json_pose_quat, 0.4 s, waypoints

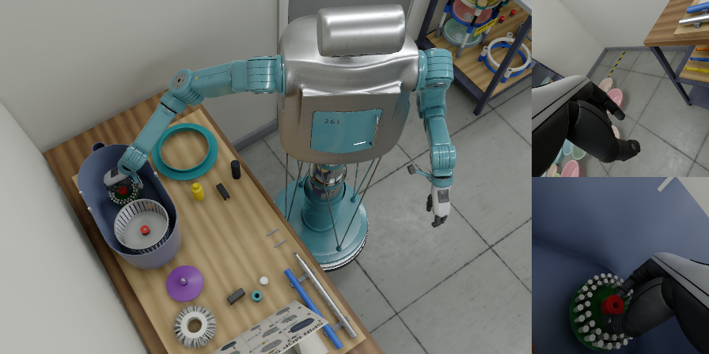R 126 -749 72, 0 6 -100, 4 -100 -6, 14, tips 14 26 124, 16 66 125, 6 43 69. L 319 279 188, 0 0 -100, -99 -13 0, 22, tips 15 -21 124, 15 -72 125, 6 -43 74. Base. Camera 979 -244 1775, -46 0 -89, 3 100 -2
{"right": {"position": [0.126, -0.749, 0.072], "rotation": [0.032, -0.999, -0.019, 0.001], "gripper": 0.014, "thumb": [0.014, 0.026, 0.124], "index": [0.016, 0.066, 0.125], "middle": [0.006, 0.043, 0.069]}, "left": {"position": [0.319, 0.279, 0.188], "rotation": [0.001, 0.753, -0.658, -0.002], "gripper": 0.022, "thumb": [0.015, -0.021, 0.124], "index": [0.015, -0.072, 0.125], "middle": [0.006, -0.043, 0.074]}, "base": [0.000, 0.000, 0.000]}

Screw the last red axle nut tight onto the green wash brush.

{"right": {"position": [0.125, -0.750, 0.073], "rotation": [0.024, -0.922, 0.387, -0.009], "gripper": 0.001, "thumb": [0.017, 0.038, 0.121], "index": [0.017, 0.054, 0.122], "middle": [0.007, 0.043, 0.065]}, "left": {"position": [0.319, 0.280, 0.188], "index": [0.015, -0.073, 0.125]}}
